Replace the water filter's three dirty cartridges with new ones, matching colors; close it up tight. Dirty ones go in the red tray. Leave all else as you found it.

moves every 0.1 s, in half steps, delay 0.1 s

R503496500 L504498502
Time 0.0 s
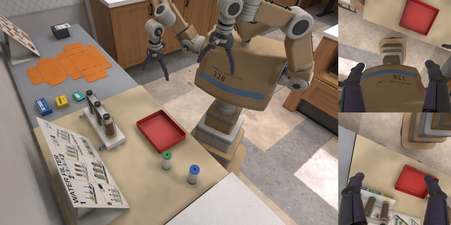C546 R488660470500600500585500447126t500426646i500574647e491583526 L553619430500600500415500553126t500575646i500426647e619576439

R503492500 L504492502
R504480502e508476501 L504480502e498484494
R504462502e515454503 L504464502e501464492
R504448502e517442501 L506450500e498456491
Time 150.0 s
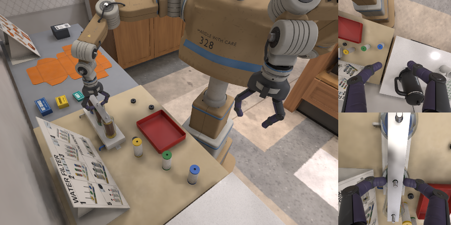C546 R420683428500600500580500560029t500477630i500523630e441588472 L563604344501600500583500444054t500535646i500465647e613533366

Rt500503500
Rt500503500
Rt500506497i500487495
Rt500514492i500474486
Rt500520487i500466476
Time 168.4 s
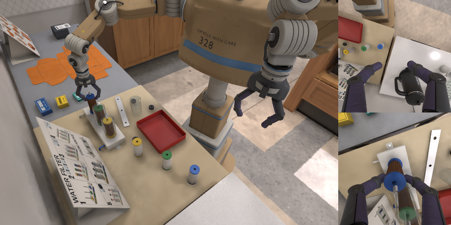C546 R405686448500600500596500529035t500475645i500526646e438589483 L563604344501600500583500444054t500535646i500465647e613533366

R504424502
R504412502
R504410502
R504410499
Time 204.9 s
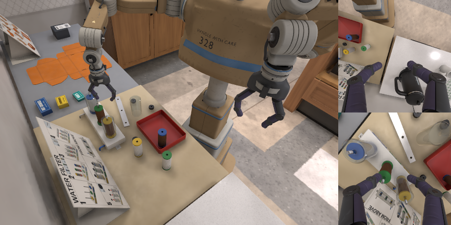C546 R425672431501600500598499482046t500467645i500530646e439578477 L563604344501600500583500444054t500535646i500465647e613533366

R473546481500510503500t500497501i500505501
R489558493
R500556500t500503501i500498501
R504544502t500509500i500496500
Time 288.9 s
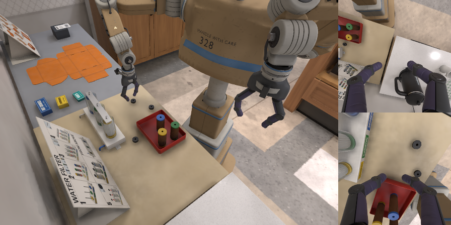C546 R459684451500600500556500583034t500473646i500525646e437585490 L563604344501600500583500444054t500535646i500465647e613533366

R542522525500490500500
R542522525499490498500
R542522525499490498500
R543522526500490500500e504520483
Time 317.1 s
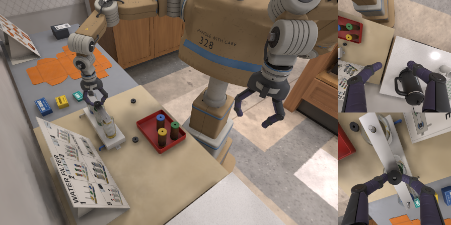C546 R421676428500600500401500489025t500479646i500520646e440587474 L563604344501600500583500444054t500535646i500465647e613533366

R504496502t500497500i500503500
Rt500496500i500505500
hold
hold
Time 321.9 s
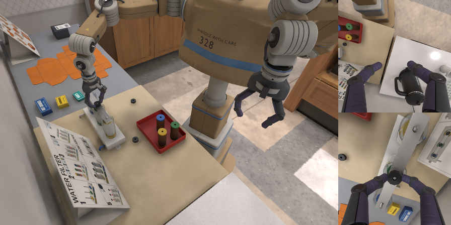C546 R421676428500600500436500423025t500479646i500521646e440585474 L563604344501600500583500444054t500535646i500465647e613533366

R503496503500608500500
R503496503498602501500t500512496i500483494e500508500
R503496503498564501500t500504499i500494499
R503496503500524500500t500499500i500501500
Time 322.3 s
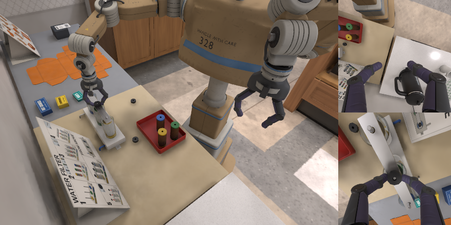C546 R421676428500600500401500487025t500479646i500521646e440586474 L563604344501600500583500444054t500535646i500465647e613533366

Rt500497500i500503500
Rt500496500i500505500
hold
Rt500498500i500502500
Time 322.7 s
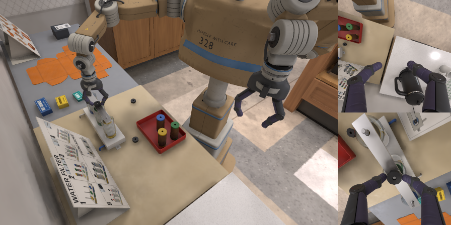C546 R421676428500600500400500492034t500474646i500525646e440587474 L563604344501600500583500444054t500535646i500465647e613533366

R506496500500492500500t500499500i500501500
R506496500500454500500t500499500i500501500
R503496500500412500500
R503496500500394500500
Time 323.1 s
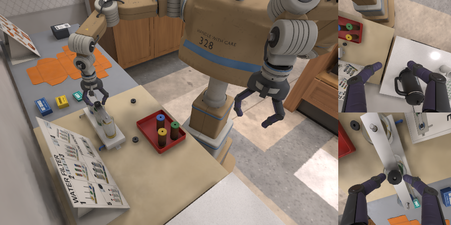C546 R421676428500600500405500469036t500473646i500526646e440586474 L563604344501600500583500444054t500535646i500465647e613533366

R504496502500388500500
R504496502498390501500e502480490
R504496502498388501500
R504496502500388500500
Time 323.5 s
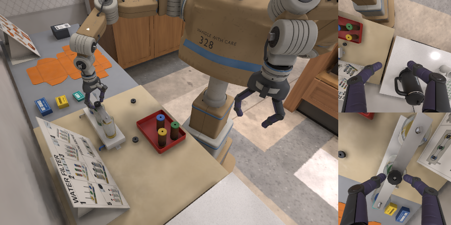C546 R421676428500600500470500405037t500473646i500526646e440582473 L563604344500600500583500444054t500535646i500465647e613532365

R504498502501390502500
R503496500500388500500
R504496502500390500500
R503496503500388500500e500504494
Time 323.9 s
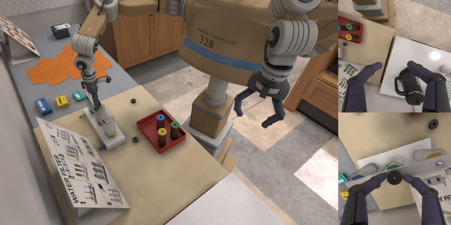C546 R421676428500600500550500413037t500473646i500526646e441579472 L563604344501600500583500444054t500535646i500465647e613533365

R503496503498390501500
R504496502500388500500e502504493
R503494500501390502500
R504496502501390502500e501502492
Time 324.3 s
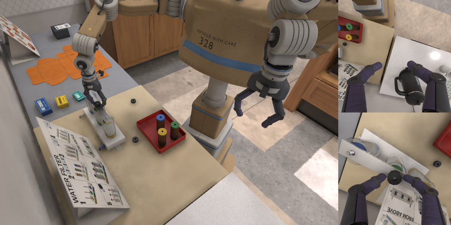C546 R421676428500600500598500479037t500473646i500526646e441579472 L563604344501600500583500444054t500535646i500465647e613534366

R504496502500390500500e500506494
R503498503500390500500e500506494
R503498500498388501500
R504496502498388501500e503500495
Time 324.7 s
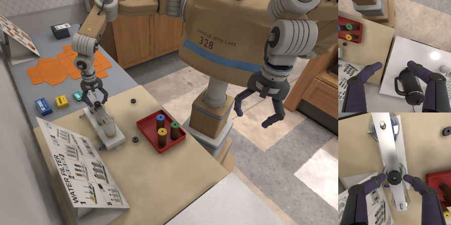C546 R421676428500600500587500549037t500473646i500526646e441580472 L563604344501600500583500444054t500535646i500465647e613533366

R504496502500388500500t500506500i500495500e502508493
R503496503501388502500
R503496500500398500500t500506500e502502490
R504496502500438500500t500502499
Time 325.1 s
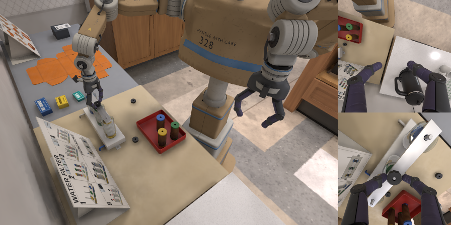C546 R421676428500600500513500599028t500478647i500522646e441579472 L563604344501600500583500444054t500535646i500465647e613533366

R504498502500486500500t500508497i500489497
R504496502498540501500t500518493i500475490
R504496502498582501500t500526488i500465482
R504496502500598500500t500524489
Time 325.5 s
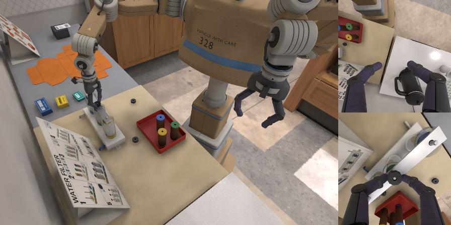C546 R421676428500600500526500597024t500480646i500520646e441580473 L563604344501600500583500444054t500535646i500465647e613533366

R504496502500600500500i500468484
R504496502500600500500t500522491i500469486
R504496502500602500500i500470486e502512493
R504496502500602500500t500521491i500471486
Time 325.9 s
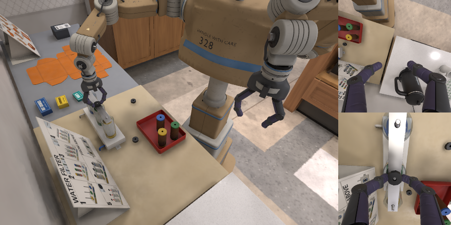C546 R421676428500600500585500552023t500480645i500520646e440584474 L563604344501600500583500444054t500535646i500465647e613533366

R504496502500600500500i500472487
R504496502500602500500t500520492i500472488e504504492
R504496502500602500500
R504496502500602500500i500473488e504502492
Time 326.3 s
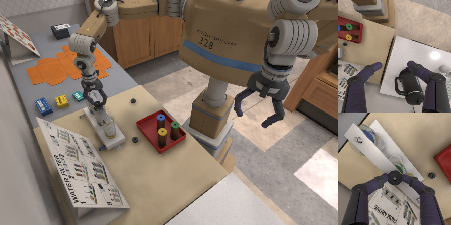C546 R421676428500600500598500479023t500480645i500520646e440585474 L563604344501600500583500444054t500535646i500465647e613533366

R504496502500600500500e505494490
R503496500500600500500
R503496500500602500500t500518493i500474489e502502493
R504496502500604500500e502498493 Le491504502
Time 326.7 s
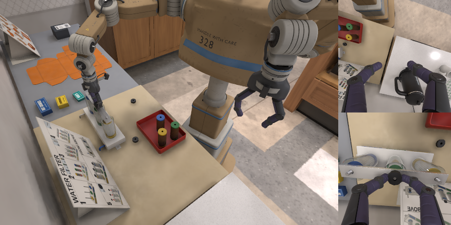C546 R421676428500600500556500417023t500480646i500520646e440585474 L563604344501600500583500444054t500535646i500465647e613533365

R503494500500602500500
R503496500500600500500e504502492
R504496502498600501500t500517493i500476489e502500496 Le494504500
R501496502498600501500e500500494
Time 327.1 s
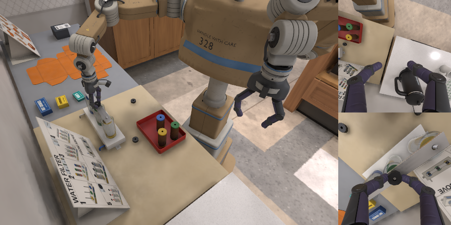C546 R421676428500600501483501401023t500480646i500520646e440585474 L563604344501600500583500444054t500535646i500465647e613534366

R501496502500600500500t500517494i500477491
R503496503500588500500e502502493
R503496503500576500500t500518493i500476490
R504496502500556500500t500517493i500476490e504496492
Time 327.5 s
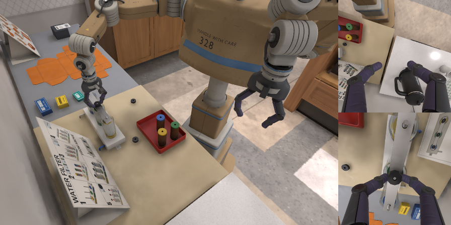C546 R421676428500600500424500435024t500480646i500520646e440585474 L563604344501600500583500444054t500535646i500465647e613533366

R504496502500538500500i500477491
R503496500498520501500t500516494i500478491
hold
R504496502500504500500
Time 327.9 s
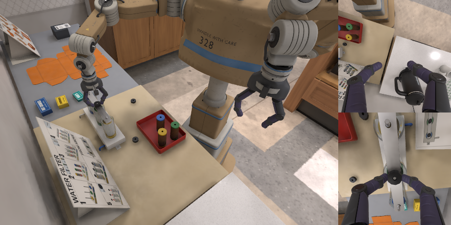C546 R421676428500600500412500453024t500480646i500520646e440585474 L563604344501600500583500444054t500535646i500465647e613533366

hold
Rt500512496i500483494
Rt500504499i500494499
R503496500500502500500t500499500i500501500
Rt500497500i500503500
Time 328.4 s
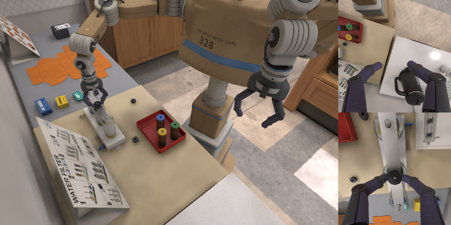C546 R421676428500600500411500454025t500479646i500521646e440585474 L563604344501600500583500444054t500535646i500465647e613533366

Rt500495500i500505500
Rt500495500i500505500
Ri500503500
R503496503500492500500
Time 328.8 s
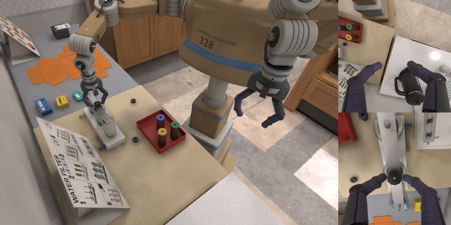C546 R421676428501600500411501454035t500474646i500526647e440585474 L563604344501600500583500444054t500535646i500465647e613533366

R503494503498454501500
R504492502498412501500
R504492502501394502500
R504492502501390502500
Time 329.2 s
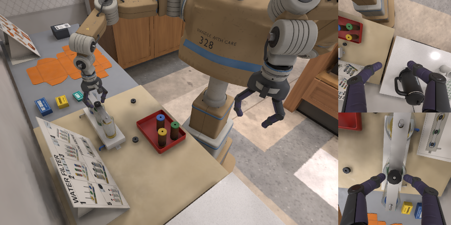C546 R421676428500600500440500420038t500472646i500527647e440583474 L563604344501600500583500444054t500535646i500465647e613533366

R504492502500390500500
R504492502500390500500e504478489
R504492502500390500500e505484488
R504492502500390500500e502490490
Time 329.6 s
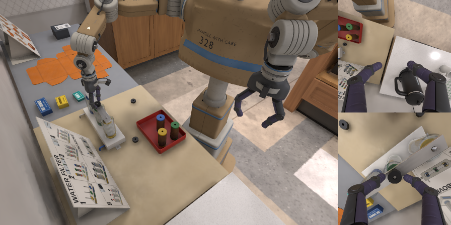C546 R421675428500600500519500402038t500472646i500527647e441579473 L563604344501600500583500444054t500535646i500465647e613533366

R503492500500392500500e501498492
R503492500501390502500e499504493
R503494503501388502500e502502493
R504492502500388500500
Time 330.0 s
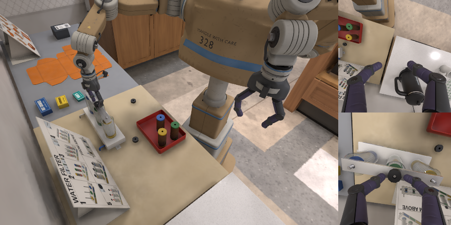C546 R421674428500600500585500448038t500472646i500527647e441579473 L563604344501600500583500444054t500535646i500465647e613533366

R504492502500392500500e502498493
R504492502500390500500e502504493
R504492502500390500500e500502494
R503492500498390501500e502498496
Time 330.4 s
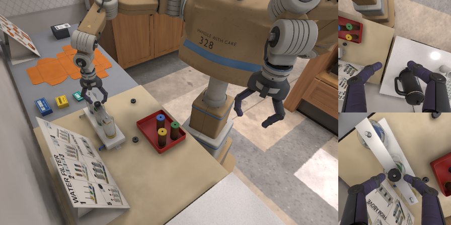C546 R421673428501600500596499527038t500472646i500527647e441578473 L563604344501600500583500444054t500535646i500465647e613533366

R503494500498388501500e502500496
R503492503501396502500
R507478502500434500500
R513470502500472500500
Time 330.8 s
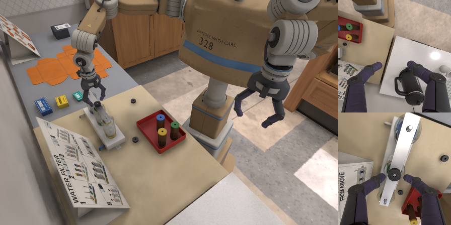C546 R421672428500600500550500587038t500472646i500527647e441576474 L563604344501600500583500444054t500535646i500465647e613533366

R531480503500486500500
R554494502500480500500
R572514502500472500500
R585530502500466500500
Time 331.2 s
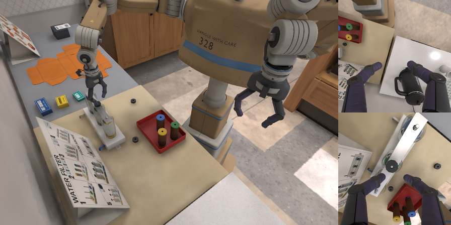C546 R427669428500600500538500592038t500472646i500527647e440574475 L563604344501600500583500444054t500535646i500465647e613533366

R583538496500464500500
R581538487500462500500
R575538481500462500500
R570538475500462500500
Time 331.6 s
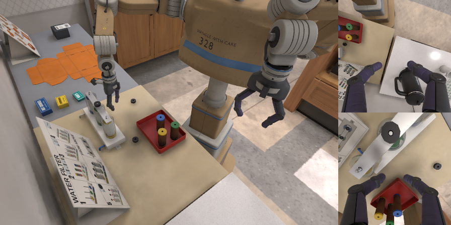C546 R444677427500600500512500599038t500472646i500527647e441577472 L563604344501600500583500444054t500535646i500465647e613534366

R561538467499462498500
R555538459499462498500
R548536454500464500500
R544538447500462500500
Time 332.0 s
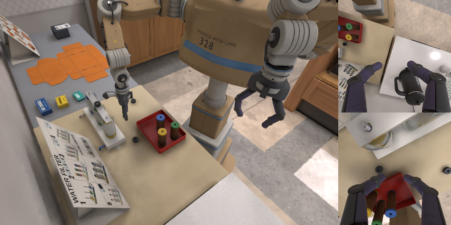C546 R457686419500600500483500599038t500472646i500527647e446583461 L563604344501600500583500444054t500535646i500465647e613534366

R540540445500464500500
R533540452497470500500
R521544469497480500500
R509542489
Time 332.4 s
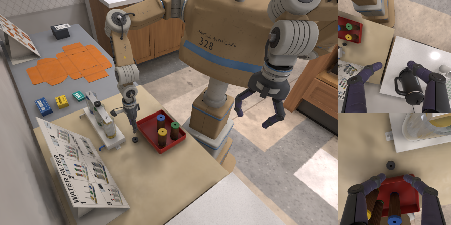C546 R465695407500600501458499591038t500472646i500527647e455589448 L563604344501600500583500444054t500535646i500465647e613533366

R501530502
R501518504498500501500
R500508503
hold
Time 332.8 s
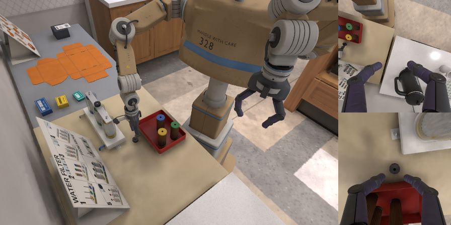C546 R466703406500600500455500589038t500472646i500527647e458595446 L563604344501600500583500444054t500535646i500465647e613533366

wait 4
R500496503
hold
R500498503
hold
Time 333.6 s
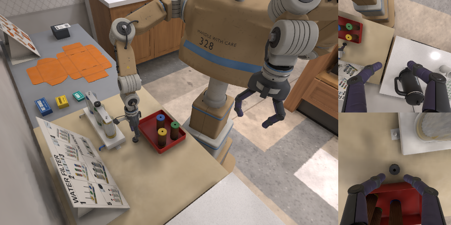C546 R466703406500600500455500589038t500472646i500527647e458595446 L563604344500600500583500444054t500535646i500465647e613534366

hold
R501510502
R501526502
R503538503
R503544503t500506500i500495500
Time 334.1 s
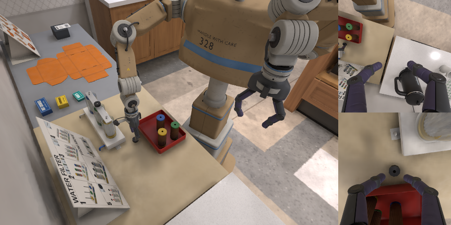C546 R466706406500600500455500589038t500472646i500527647e459598445 L563604344500600500583500444054t500535646i500465647e613533366

R501538502
R501524502t500506500i500495500
Rt500502500i500499500
R501500504t500506498i500492498
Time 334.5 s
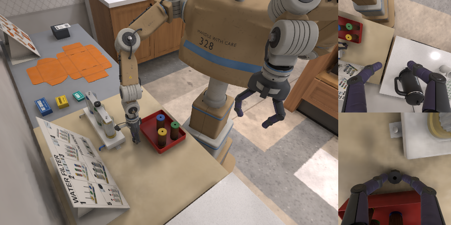C546 R466715406500600500455500589028t500478646i500523647e463605444 L563604344500600500583500444054t500535646i500465647e613533366

Rt500512496i500483494
Rt500517493i500475490
R501496502
R501484502t500516494
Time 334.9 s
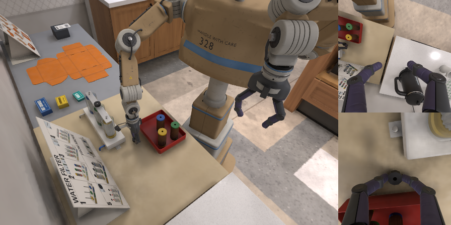C546 R466715406500600500455500589024t500480646i500521646e463605444 L563604344500600500583500444054t500535646i500465647e613533366

R501470502e493488504
R503464503
R503464503
R500476503
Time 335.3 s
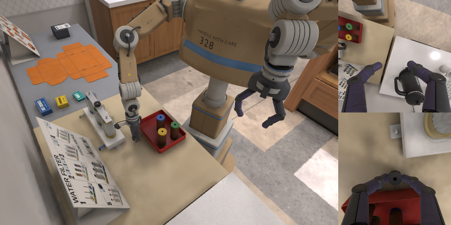C546 R466710406500600500455500589024t500481645i500521646e460600446 L563604344501600500583500444054t500535646i500465647e613533366

hold
hold
hold
R503484503
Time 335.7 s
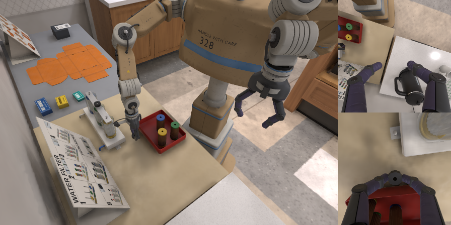C546 R466708406500600500455500589024t500481645i500521646e460600446 L563604344501600500583500444054t500535646i500465647e613533366

R503466503
R501440502
R500416503
R497402503500498500500
